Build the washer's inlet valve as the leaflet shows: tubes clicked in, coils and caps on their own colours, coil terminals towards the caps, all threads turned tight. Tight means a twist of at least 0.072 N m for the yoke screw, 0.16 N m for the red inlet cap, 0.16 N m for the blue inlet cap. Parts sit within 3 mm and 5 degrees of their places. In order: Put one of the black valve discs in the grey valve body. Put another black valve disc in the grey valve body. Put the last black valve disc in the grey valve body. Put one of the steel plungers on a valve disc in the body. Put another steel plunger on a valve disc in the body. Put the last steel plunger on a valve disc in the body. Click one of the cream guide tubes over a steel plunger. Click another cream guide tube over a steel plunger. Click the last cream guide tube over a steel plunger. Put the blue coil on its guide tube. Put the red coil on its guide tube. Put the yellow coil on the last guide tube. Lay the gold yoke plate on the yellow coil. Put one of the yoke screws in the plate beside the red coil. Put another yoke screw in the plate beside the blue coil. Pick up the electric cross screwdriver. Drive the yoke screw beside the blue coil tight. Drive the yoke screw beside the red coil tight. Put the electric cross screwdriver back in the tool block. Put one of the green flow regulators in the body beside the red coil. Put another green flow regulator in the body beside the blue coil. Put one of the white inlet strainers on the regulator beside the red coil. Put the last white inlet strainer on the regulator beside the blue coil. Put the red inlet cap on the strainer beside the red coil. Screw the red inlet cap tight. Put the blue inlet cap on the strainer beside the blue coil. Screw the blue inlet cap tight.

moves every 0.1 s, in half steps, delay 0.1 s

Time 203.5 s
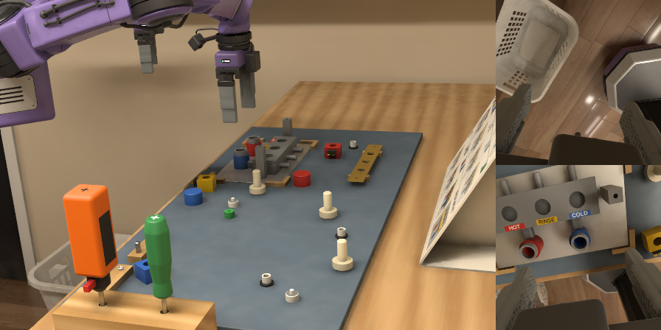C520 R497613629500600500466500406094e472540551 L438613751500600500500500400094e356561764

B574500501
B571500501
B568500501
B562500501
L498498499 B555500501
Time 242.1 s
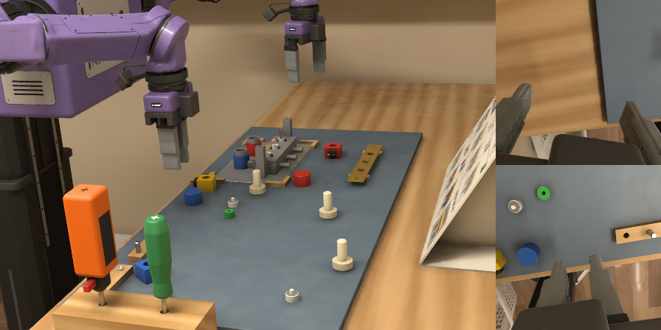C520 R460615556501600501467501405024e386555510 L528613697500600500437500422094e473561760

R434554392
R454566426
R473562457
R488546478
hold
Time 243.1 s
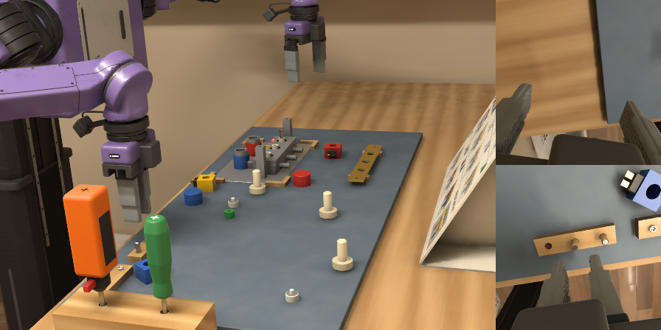C520 R449627538500600500467500405024e368567514 L528613697500600500437500422094e473561760

R518540495
R516548494
R509546496
R504536498
R502522501
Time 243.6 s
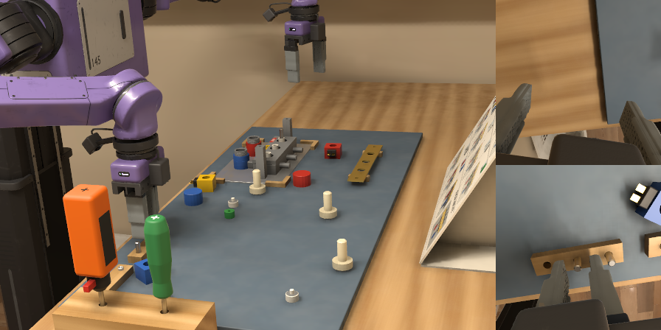C520 R451635537499600500467500405024e373564512 L528613697500600500437500422094e473561760

R500510500501500498476
hold
hold
hold
R500498500
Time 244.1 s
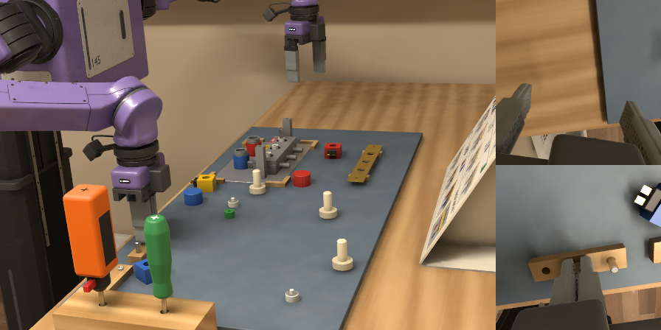C520 R451637537500600500467500405006e373565512 L528613697500600500437500422094e473561760

R500482500
R502462501
R505426508
R511400521
R525394547
R543408574
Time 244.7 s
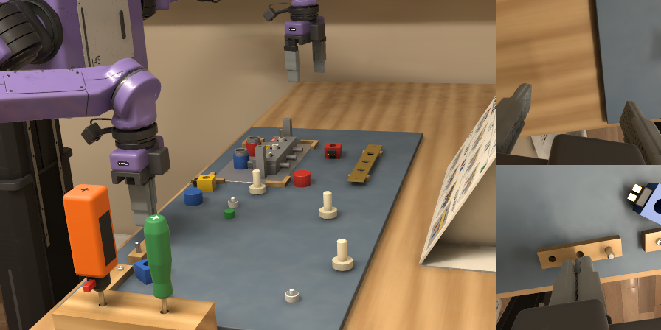C520 R452625539501600500467501406006e373564512 L528613697500600500437500422094e473561760

R561438605499500502500
R574466627e656402492
R579486640
R581496648
R581498648e677426553
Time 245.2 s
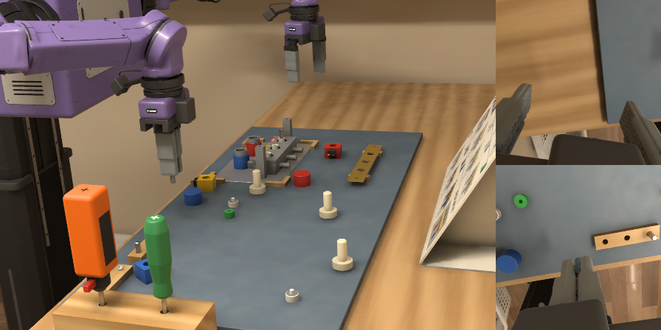C520 R465615560499600499467498406006e403545511 L528613697500600500437500422094e473561760

R581500648e671442570
R581500648e661458585
R583500649e651470598
R583500649e639480609
R583500649e625488617
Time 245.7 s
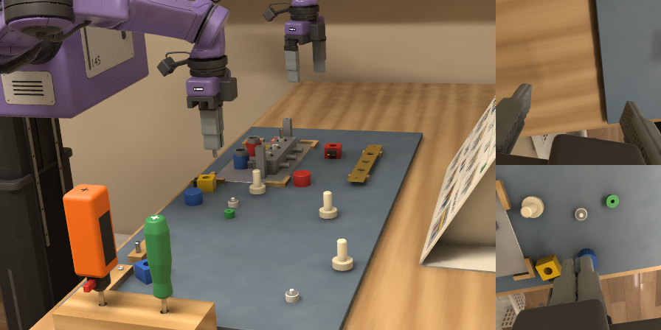C520 R482615588499600499467498406006e436535528 L528613697500600500437500422094e473561760

R583500649e613498624
R581502648e601508628
R581506646e589516632
R576516638e575526628
R562532615e558534610
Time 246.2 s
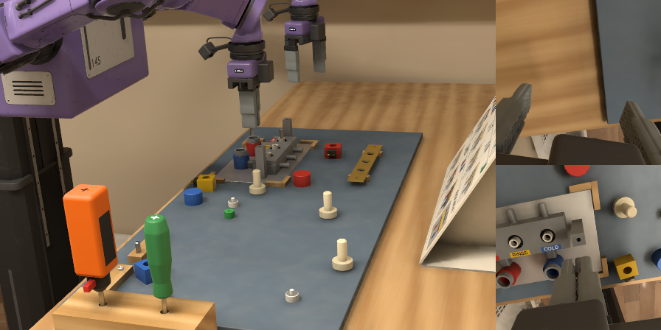C520 R497615614499600499467499406006e453535547 L528613697500600500437500422094e473561760

R547546587e542540583
R527550550
R516544524
R505528508
hold
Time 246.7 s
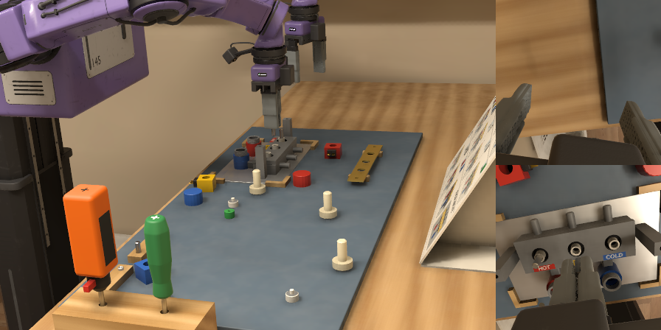C520 R506623631500600500467500406006e462543564 L528613697500600500437500422094e473561760

R500506500
hold
hold
hold
R500504500
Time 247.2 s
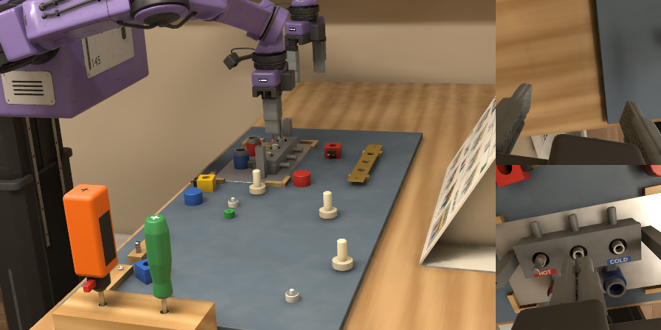C520 R506624631500600500467500406006e462543564 L528613697500600500437500422094e473561760

R500510500
R500518500
R500522500
R501522498
R500518500
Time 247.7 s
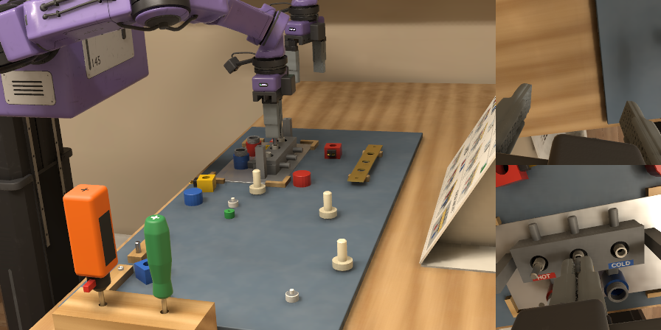C520 R506628631500600500467500405006e463544565 L528613697500600500437500422094e473561760

R500512500
hold
hold
hold
R498500499500500500512
hold
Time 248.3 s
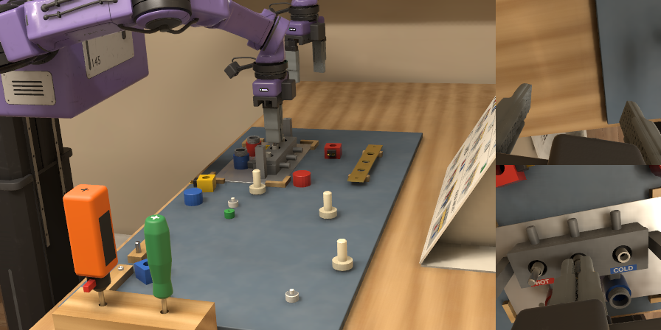C520 R506629631500600500467500406006e463545565 L528613697500600500437500422094e473561760

hold
hold
R500498500
R500482500e499500494
R499462497
R492438486
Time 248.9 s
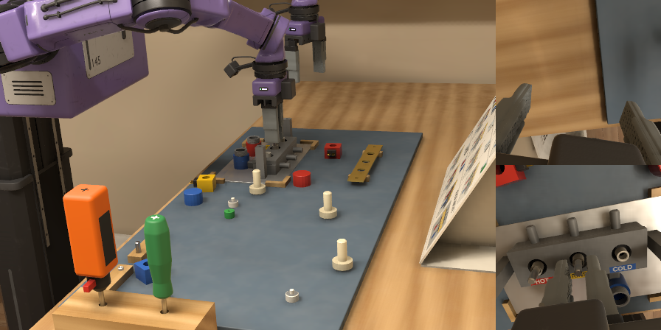C520 R506627631500600500467500406018e463545564 L528613697500600500437500422094e473561760

R483426468500500500506
R462432436e462452429
R445450404e447458400
R427472376e431470376
R417486358e415478368
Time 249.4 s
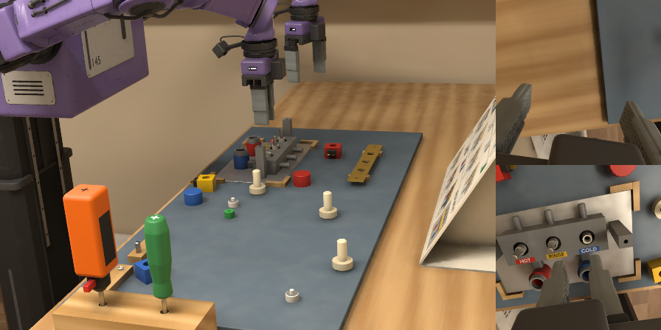C520 R500616621501600500467500405024e458537555 L528613697500600500437500422094e473561760

R412496350e402492367
R411500349e386502369
R411502349e373512375
R409502348e358522384
R409502348e344532395
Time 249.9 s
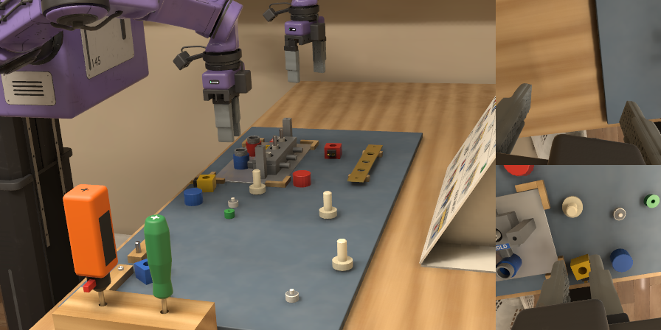C520 R482615589501600500467501406024e432536524 L528613697500600500437500422094e473561760

R409502348e332544410
R409502348e320558426
R409502348e311578444
R410502351e308596466
R410502351
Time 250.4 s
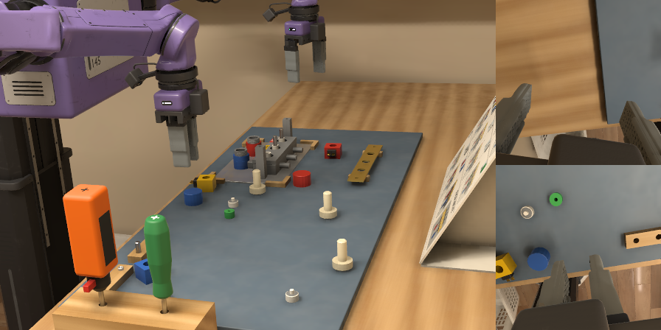C520 R464615559501600501467501406024e395549510 L528613697500600500437500422094e473561760

R411510352
R416522359
R428546381
R445564411
R466566445
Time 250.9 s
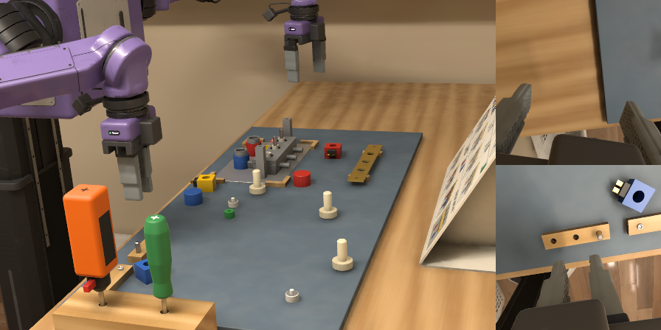C520 R449618535501600501467501406024e369567514 L528613697500600500437500422094e473561760

R480554471
R493534489
hold
hold
hold
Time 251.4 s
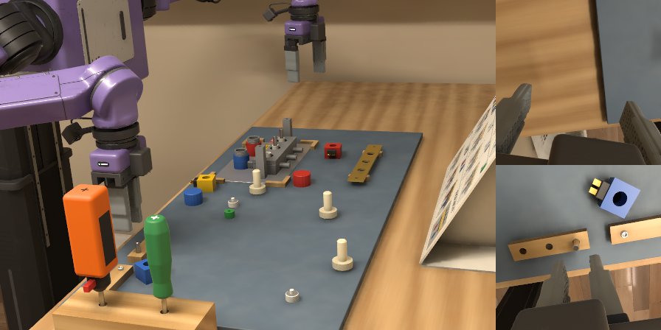C520 R446627530500600500467500406024e363572517 L528613697500600500437500422094e473561760

hold
R507512497
R512524496
R516540494
R515546495
R509544496
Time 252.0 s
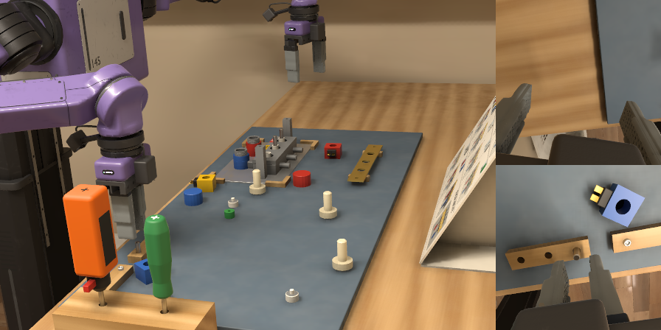C520 R448632529500600500467500406024e365571516 L528613697500600500437500422094e473561760

R506536499
R502522501
R500512500500500500476
hold
hold
